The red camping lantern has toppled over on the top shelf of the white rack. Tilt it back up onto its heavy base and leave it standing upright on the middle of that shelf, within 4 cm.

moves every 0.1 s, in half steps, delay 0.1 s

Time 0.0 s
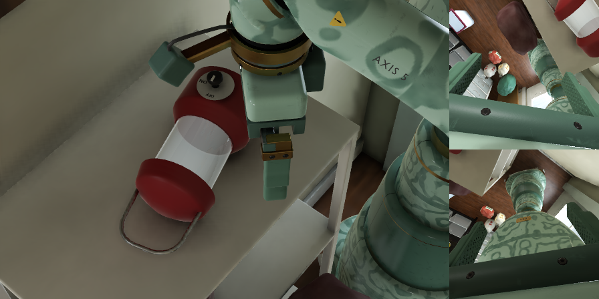C555 R532647460500600499492501600110e557575526 L506646357499600500492500600110e568619331

hold
L496502509501494498500
L487504523502482496500e487484514
L474518543504468495500e475482522
R501498503 L464536560505456494500
L458556569506452492500
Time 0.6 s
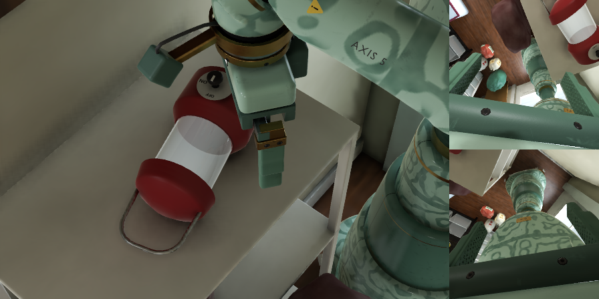C555 R532647459500600499492501600110e556575526 L502649363502600502475498597110e565617333

L458570569506452492500
L459578565505452494500e452532524
L461582561505452494500
L465586559507454494500
L466586559507454494500
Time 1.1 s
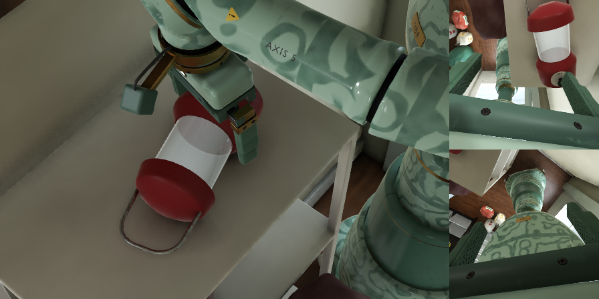C555 R532647459500600499492501600110e557575526 L491668380508599509437498577110e553622341

L469584558506452492500
L470578557506452492500
L477562547505458494500
L484542535503468497500
L491520520503480499500
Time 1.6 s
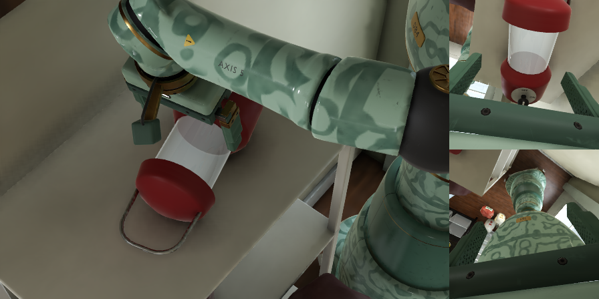C555 R532647460500600499492501600110e557575526 L484687393510598517412501547110e543630349

hold
L501500503502498501500
hold
hold
L503512503
